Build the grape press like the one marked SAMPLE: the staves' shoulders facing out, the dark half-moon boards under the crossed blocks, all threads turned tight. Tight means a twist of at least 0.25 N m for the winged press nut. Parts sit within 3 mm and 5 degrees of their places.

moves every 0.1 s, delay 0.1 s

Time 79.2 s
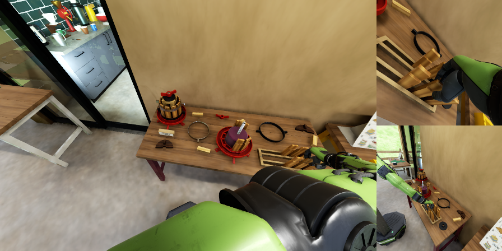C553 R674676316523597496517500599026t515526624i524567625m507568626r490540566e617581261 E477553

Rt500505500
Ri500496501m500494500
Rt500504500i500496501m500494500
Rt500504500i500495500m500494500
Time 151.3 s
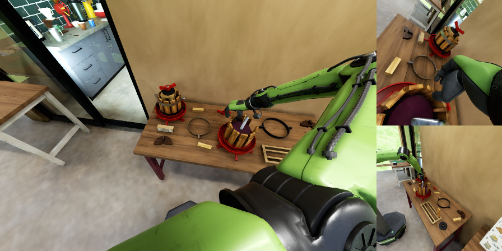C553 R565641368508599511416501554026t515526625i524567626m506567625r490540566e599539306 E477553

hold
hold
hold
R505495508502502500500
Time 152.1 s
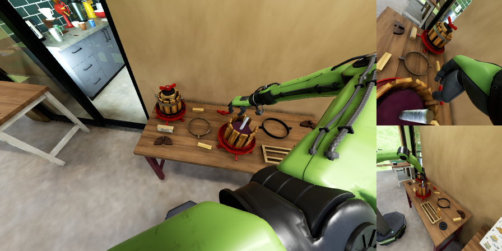C553 R574638376511598516422498562026t515526625i524567626m506567625r490540566e601540305 E477553

R551501516503514498500
R554505509502515499500
R555506505502515499500
R555507501501515498500
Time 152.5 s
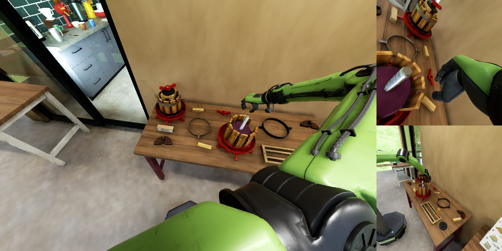C553 R596639381516597517436497577026t515526625i524567626m506567625r490540566e604545301 E477553

R554507497501514498500
R554508493501514498500
R554508490500514498500
R554507487500513497500
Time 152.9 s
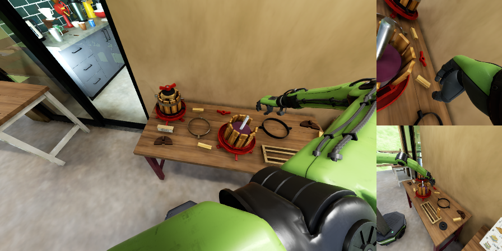C553 R619642378521597514453498588026t515526625i524567626m506567625r490540566e608550297 E477553

R553507484500513497500
R551507482500513497500
R550505480500513497500
R550505477500513497500
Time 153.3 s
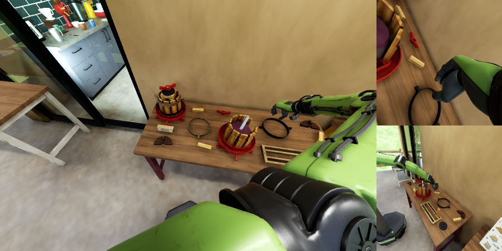C553 R640644371527596509470499595026t515526625i524567626m506567625r490540566e611555292 E477553

R550504475500513497500
R548503472500512497500
R547502471500512497500
R546501469500512496500
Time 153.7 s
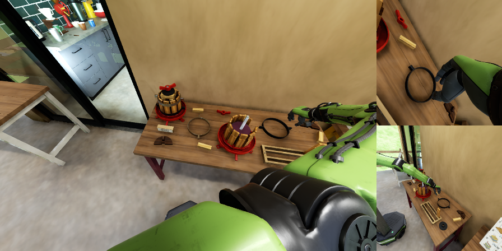C553 R661646359531595504487500599026t515526625i524567626m506567625r490540566e614560286 E477553

R545500468500512496500
R543499466499511496500
R541498464499511496500
R537498465499510496500
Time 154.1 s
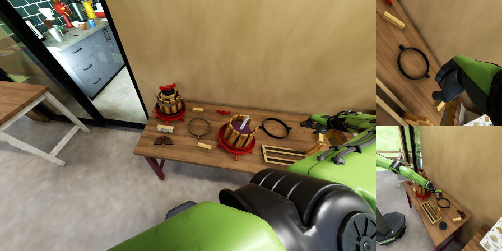C553 R679646345537593498503501600026t515526625i524567626m506567625r490540566e616563281 E477553

R532497468500510497500
R525497475500508497500
R518497481500505498500
R509498490500502498500
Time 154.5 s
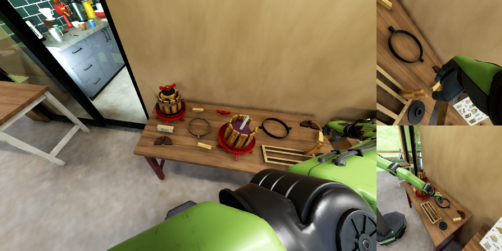C553 R690645334539592494514501599026t515526625i524567626m506567625r490540566e617566277 E477553

R503499497500501499500
hold
hold
R499500500
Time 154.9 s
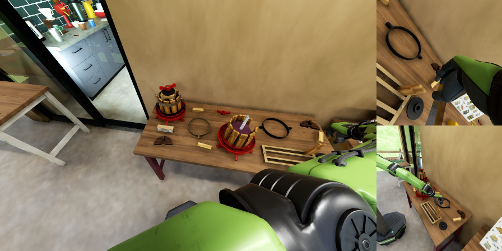C553 R691644333540591493515501599026t515526625i524567626m506567625r490540566e617566277 E477553

hold
hold
R499500500
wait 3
R499502500
R499508500e500509500
R500517500e500517500
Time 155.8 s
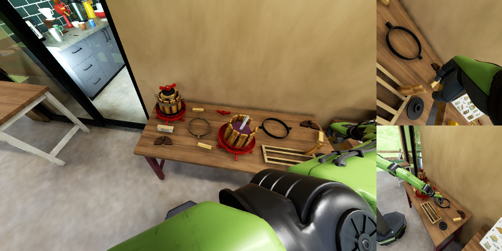C553 R691645333540591493515500599026t515526625i524567626m506567625r490540566e617566277 E477553

R501521500e500523501
R501518500e500520501
R500511500e500511501
hold
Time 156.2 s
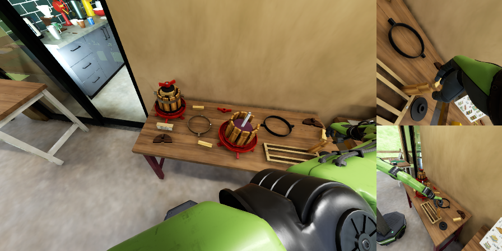C553 R691645333540591493515501599026t515526625i524567626m506567625r490540566e617566276 E477553

hold
hold
hold
R500501500
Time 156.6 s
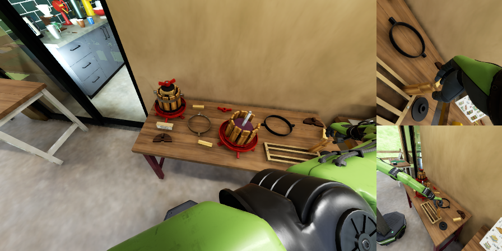C553 R691645333540591493515501599026t515526625i524567626m506567625r490540566e617566277 E477553

R500504500500501498500
R499509500501501496500
R499512500502501495500
R499514499503501495500
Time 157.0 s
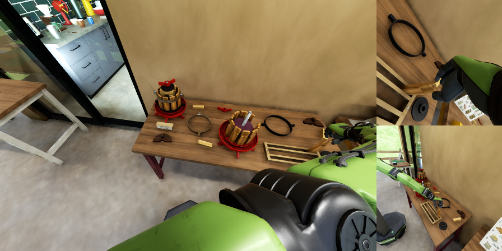C553 R691648333544590494516498599026t515526625i524567626m506567625r490540566e617567275 E477553

R500513499504501495500
R500513499504500496500
R499511500504500497500
R499509500503500498500
